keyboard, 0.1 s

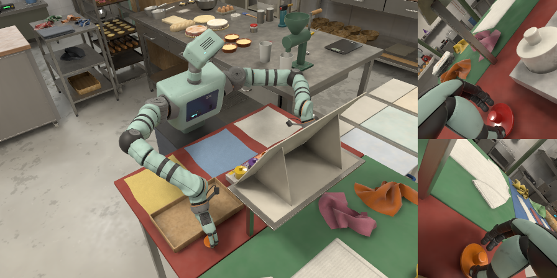R -61 959 640, 0 100 0, 32 0 -95, 34, tips 13 16 104, 20 63 105, 5 63 105. L 399 957 1069, 0 100 -1, -45 1 89, 34, tips 13 -16 105, 20 -63 106, 6 -63 105. Base. Camera 1828, -4 62 78, 100 7 0

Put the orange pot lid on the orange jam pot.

R> a1 f1 x7 thumb 0 4 -1 index 0 -2 -1 middle 0 -2 -1
